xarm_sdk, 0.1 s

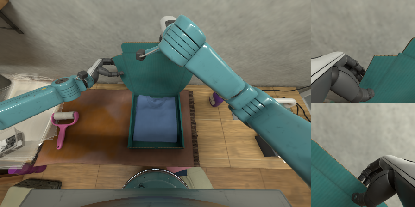R 660 -33 420, 37 0 -93, 93 0 37, 29, tips 15 25 124, 21 70 125, 4 68 125. L 659 162 290, 24 -87 -42, -97 -26 0, 27, tips 15 -26 125, 21 -69 125, 4 -68 125. Base. Head 0 65. Camera 284 0 725, 42 0 -91, 0 -100 0
right.set_servo_cartesian([659.7, -32.9, 419.8, 158.0, -0.1, 90.1])
right.set_gripper_position(257)
right.move_thumb(15.2, 25.0, 124.3)
right.move_index(21.4, 69.6, 125.1)
right.move_middle(4.1, 68.4, 125.2)
left.set_servo_cartesian([658.6, 161.7, 289.7, -179.4, -65.0, -75.5])
left.set_gripper_position(243)
left.move_thumb(15.0, -26.4, 124.6)
left.move_index(21.0, -69.4, 125.2)
left.move_middle(4.3, -68.3, 125.4)
base.move(0.0, 0.0, 0.0)
head.move(0.1, 65.1)

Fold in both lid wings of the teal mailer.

right.set_servo_cartesian([659.7, -32.9, 419.8, 158.1, -0.1, 90.2])
right.set_gripper_position(189)
right.move_thumb(15.2, 29.0, 124.3)
right.move_index(21.4, 65.5, 125.0)
right.move_middle(4.1, 63.4, 125.2)
left.set_gripper_position(167)
left.move_thumb(15.0, -31.4, 124.6)
left.move_index(21.0, -65.4, 125.2)
left.move_middle(4.3, -63.3, 125.4)
head.move(0.3, 65.1)
